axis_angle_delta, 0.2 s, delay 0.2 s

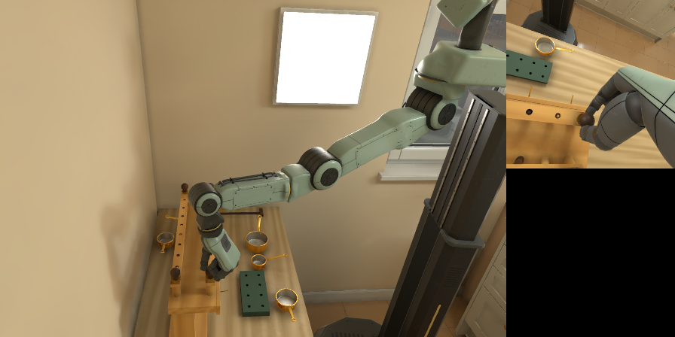R 701 334 350, 43 -11 -90, -87 21 -44, 9, tips 17 36 148, 21 76 150, 8 53 80, -13 49 72. Base. Camera 571 1096 1147, 3 -86 -51, -100 -7 5

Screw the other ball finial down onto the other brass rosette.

position: 0.2 0.2 -0.1; rotation: 0.01 0.00 -1.00 36.9; gripper: 0.0; thumb: 0.7 3.2 -1.3; index: 0.5 -3.4 -1.5; middle: 0.0 0.1 -0.4; ring: 0.0 0.1 -0.3
base: 0.0 0.0 0.0
